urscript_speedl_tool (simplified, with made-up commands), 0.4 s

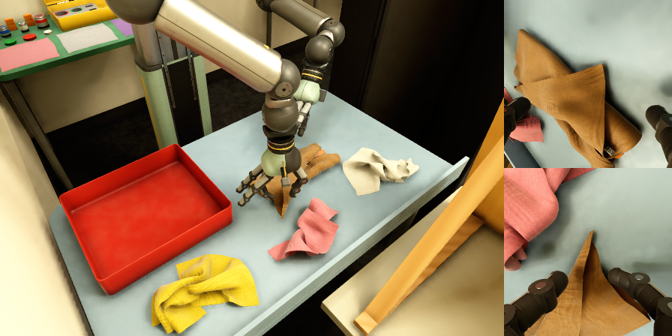R 63 652 565, 5 100 -7, -99 4 -13, 36, tips 0 -28 145, 23 102 129, 0 26 147, -23 103 129. L 117 640 794, -27 81 -52, 38 59 72, 107, tips 0 64 146, 23 -101 130, 0 -61 147, -23 -103 129. Base. Camera 714, -1 70 71, 100 2 0

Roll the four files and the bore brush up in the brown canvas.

right: speedl(in_tool([-0.001, -0.002, 0.008, -0.02, -0.04, -0.04]), a=5)
right: rq_move(182)
right: set_thumb([0.000, 0.000, 0.000])
right: set_index([0.000, 0.000, 0.000])
right: set_middle([0.000, 0.000, 0.000])
right: set_ring([0.000, 0.000, 0.000])
left: speedl(in_tool([0.000, 0.000, 0.000, 0.00, 0.00, 0.00]), a=5)
left: rq_move(92)
left: set_thumb([0.000, -0.018, -0.003])
left: set_index([0.000, 0.000, 0.000])
left: set_middle([0.000, 0.034, -0.001])
left: set_ring([0.000, 0.000, 0.000])
set_base([0.000, 0.000, 0.000])
